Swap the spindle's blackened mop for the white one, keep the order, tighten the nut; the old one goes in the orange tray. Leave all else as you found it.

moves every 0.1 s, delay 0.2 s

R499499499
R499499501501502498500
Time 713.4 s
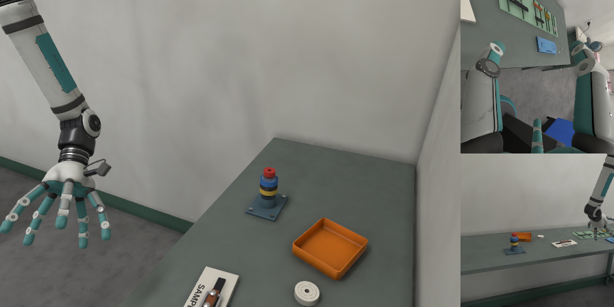C527 R415605376503558418402487488158t500410647i585472647m553573647r447573647l415472647e378474419

R498498503503505495500
R498496508507509490500
R498494513510514485500
R499492517512518483500
R500492520514519482500
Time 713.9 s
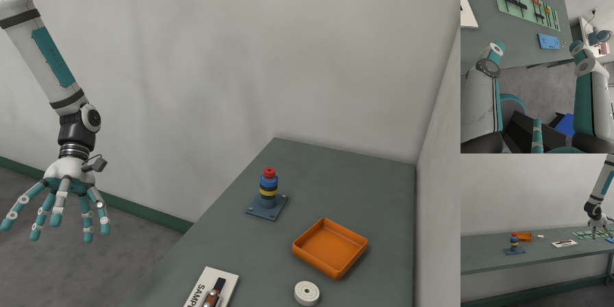C527 R415604379501563422400499497158t500410647i585472647m553573647r447573647l415472647e376472418

R502491521514520481500
R502490522514520481500
R503489523514520482500
R504488523514520483500
R506487523515521483500
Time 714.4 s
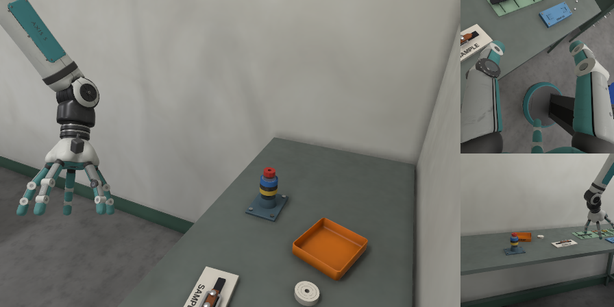C527 R415601390501578438409526532158t500410647i585472647m553573647r447573647l415472647e366463416

R507486524515521483500
R508484524515521484500
R508483523515520485500
R509481523516520486500
R510479524516520486500
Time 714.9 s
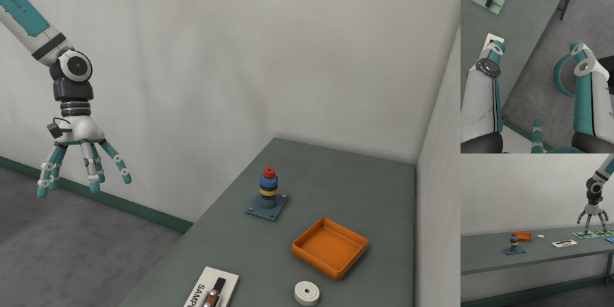C527 R420593405509592462445537575158t500410647i585472647m553573647r447573647l415472647e354456413

R510477524517521485500
R510476523518521486500
R511473522518521487500
R512471521518521487500
R512470521519521487500
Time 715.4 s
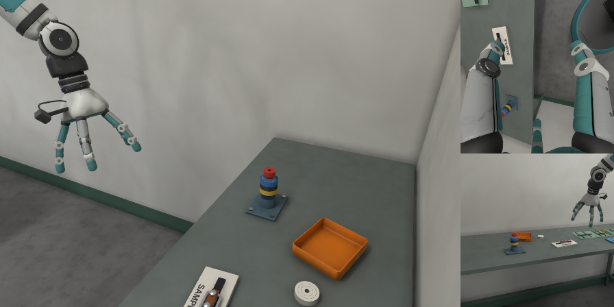C527 R426581419524596485488519598158t500410647i585472647m553573647r447573647l415472647e341451410

R512468520520520488500
R512466519520520489500
R511464517521520489500
R510465515521519490500
R508467512519517491500
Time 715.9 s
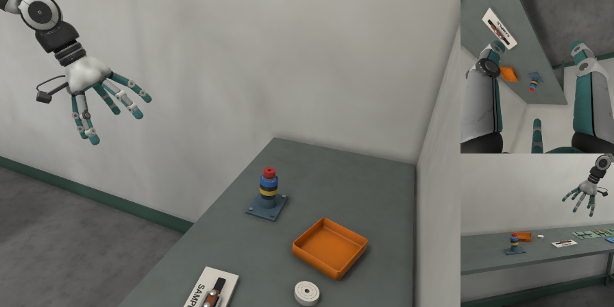C527 R434564432544590505528481594158t500410647i585472647m553573647r447573647l415472647e328449407

R506472509515513493500
R504479506512509495500
R503487503507505497500
R501495500503502499500
hold
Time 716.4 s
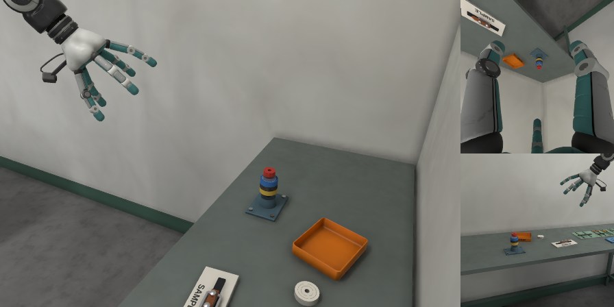C527 R438549438558580516545452576158t500410647i585472647m553573647r447573647l415472647e317448404

hold
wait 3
R499499498
hold
hold
R500499499501502500500
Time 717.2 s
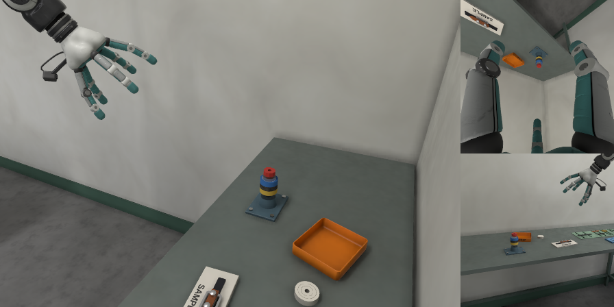C527 R438548438559579517546450574158t500410647i585472647m553573647r447573647l415472647e316448404

R500499499508512502500
R500499499516522504500
R500499499520526506500
R499500499520525506500
R499500498512516503500
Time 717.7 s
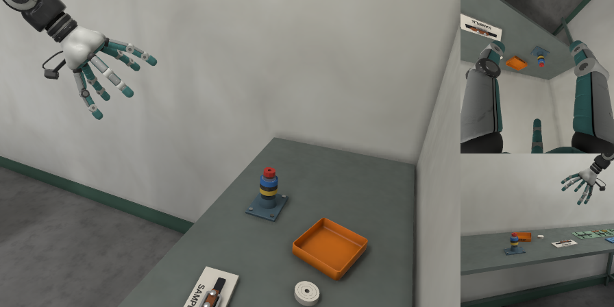C527 R438548438560579516559444558158t500410647i585472647m553573647r447573647l415472647e316448404

R500499498504505501500
R500499499
R500499499500500500500
hold
hold
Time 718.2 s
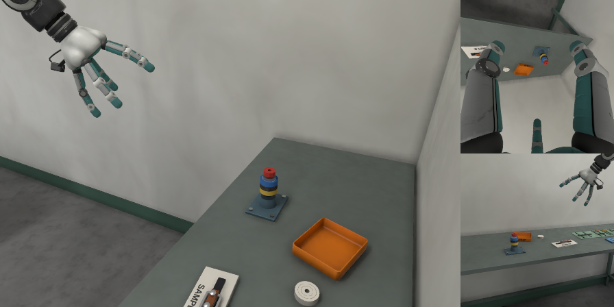C527 R438548438559579517573439531158t500410647i585472647m553573647r447573647l415472647e316448404

hold
B503501499
B510504497
B517507495
B523509494
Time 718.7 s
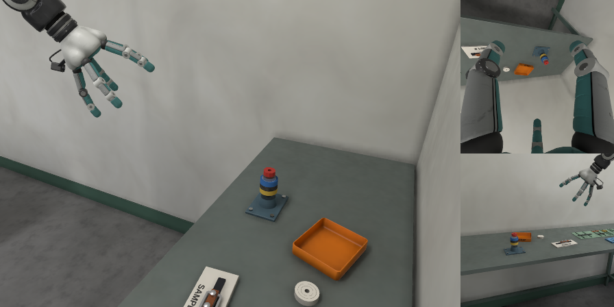C527 R438548438559579517573439531158t500410647i585472647m553573647r447573647l415472647e316448404

B529511492
R501501500 B536513490
B541515488
B544516487
B548518487
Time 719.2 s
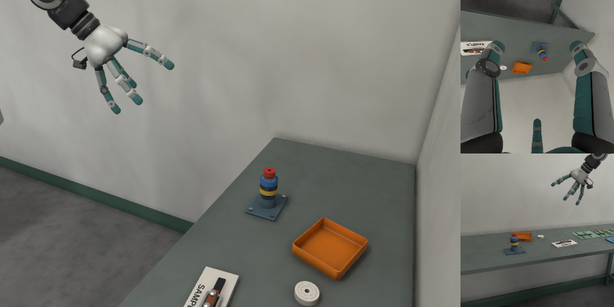C527 R451548443560579515573439529158t500410647i585472647m553573647r447573647l415472647e328448412

B551519486
B553520485
B554520484
B554520485
B553519485
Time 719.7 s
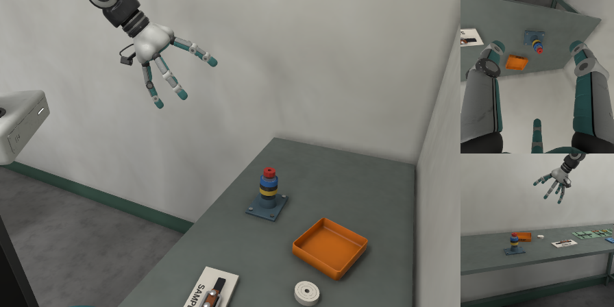C527 R473548451560579512575439526158t500410647i585472647m553573647r447573647l415472647e351448428

B551519485
B549518486
B546517487
B542515488
B537514490
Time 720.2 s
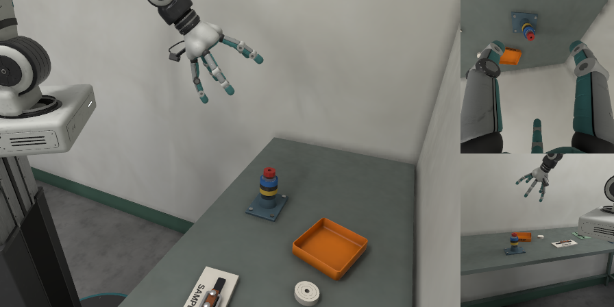C527 R503548460561579508576439521158t500410647i585472647m553573647r447573647l415472647e377448443

B531512491
B525510493
B519507494
B513505496
hold
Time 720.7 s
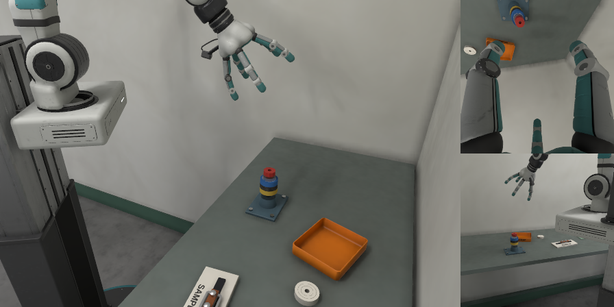C527 R522548465561579506577439518158t500410647i585472647m553573647r447573647l415472647e395448452

hold
hold
hold
hold
R502504500502503502500t500501500i499500500m499499500r501499500l501500500
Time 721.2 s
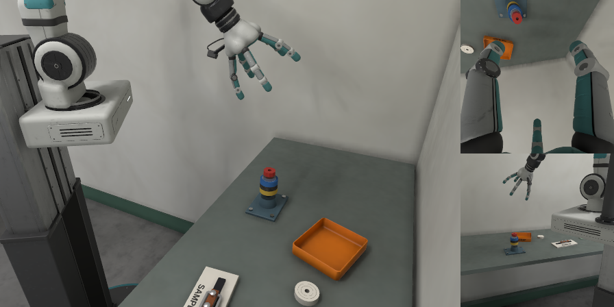C527 R525548465561579506577439518158t500410647i585472647m553573647r447573647l415472647e398448454

R504508500505507504500t500504500i496501500m497496500r503496500l504501500
R507514500508512506500t500508500i493502500m496494500r504494500l507502500
R508519500510515508500t500510500i491503500m494492500r506492500l509503500
R508521500510516509500t500510500i490504500m494492500r506492500l510504500
R507522500510517509500t500508500i490504500m494491500r506491500l510504500
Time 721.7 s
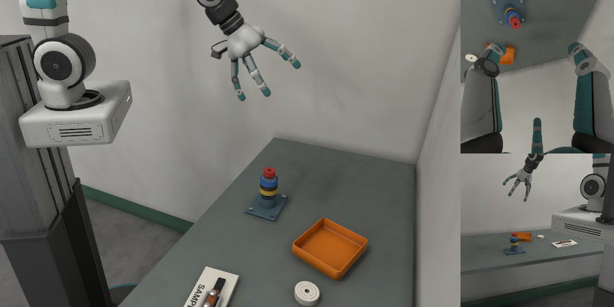C527 R526552465557582505582442505154t500414647i581473647m550569647r450569647l419473647e404448454

R507523500510518509500t500506500i490503500m494491500r506491500l510503500
R507523500509518509500t500505500i490503500m494491500r506491500l510503500
R506523500508518509500t500506500i490503500m493491500r507491500l510503500
R505523500507518509500t500507500i490503500m493491500r507491500l510503500
R504524500507518508500t500508500i490503500m493491500r507491500l510503500
